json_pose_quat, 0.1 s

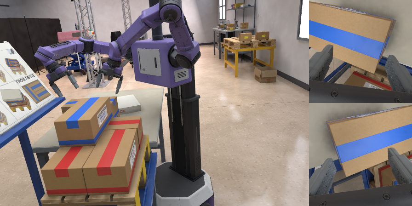R 554 -163 266, -28 27 -92, -67 63 39, 94. L 402 -15 265, 28 -27 -92, -66 64 -39, 94. Base. Camera 957 1078 565, -58 -75 -32, -77 64 -9
{"right": {"position": [0.554, -0.163, 0.266], "rotation": [0.079, 0.388, -0.900, -0.184], "gripper": 0.094}, "left": {"position": [0.402, -0.015, 0.265], "rotation": [0.077, -0.384, 0.902, -0.183], "gripper": 0.094}, "base": [0.000, 0.000, 0.000]}

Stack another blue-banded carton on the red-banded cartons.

{"right": {"position": [0.554, -0.163, 0.260], "rotation": [0.078, 0.387, -0.900, -0.183]}, "left": {"position": [0.401, -0.015, 0.259], "rotation": [0.077, -0.384, 0.902, -0.184]}}
